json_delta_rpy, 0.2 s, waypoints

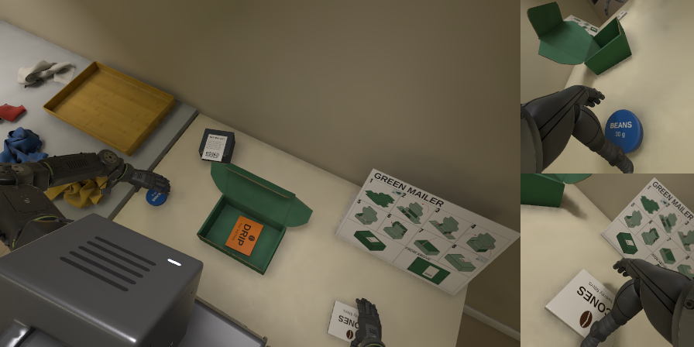R 280 -364 59, 1 9 -100, 98 19 2, 81, tips 13 -25 93, 17 106 93, 3 107 93, -11 107 91, -25 102 73. L 335 434 59, 0 -3 -100, -41 91 -3, 81, tips 13 20 98, 18 -97 100, 3 -97 102, -10 -97 98, -24 -96 80. Base. Camera 141 -112 1036, 41 22 -89, 48 -88 1

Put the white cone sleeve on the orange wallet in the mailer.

{"right": {"position": {"x": -0.6, "y": 0.2, "z": -33.3}, "rotation": {"roll": -0.1, "pitch": 0.0, "yaw": 0.0}, "thumb": {"thumb_x": 0.0, "thumb_y": -2.0, "thumb_z": -1.0}, "index": {"index_x": 1.0, "index_y": 0.0, "index_z": 0.0}, "middle": {"middle_x": 0.0, "middle_y": 1.0, "middle_z": 0.0}, "ring": {"ring_x": -0.1, "ring_y": -0.1, "ring_z": 0.1}, "little": {"little_x": 0.0, "little_y": 0.0, "little_z": 0.2}}, "left": {"position": {"x": 0.8, "y": 0.5, "z": -33.6}, "rotation": {"roll": 0.6, "pitch": -0.2, "yaw": 0.1}, "thumb": {"thumb_x": 0.0, "thumb_y": -5.0, "thumb_z": 2.0}, "index": {"index_x": 0.0, "index_y": 3.5, "index_z": 1.3}, "middle": {"middle_x": 0.0, "middle_y": 2.9, "middle_z": 1.5}, "ring": {"ring_x": 0.0, "ring_y": 2.9, "ring_z": 1.8}, "little": {"little_x": 0.0, "little_y": 4.0, "little_z": 3.0}}, "base": {"forward": -0.1, "left": 0.0, "turn_left": 0.0}}
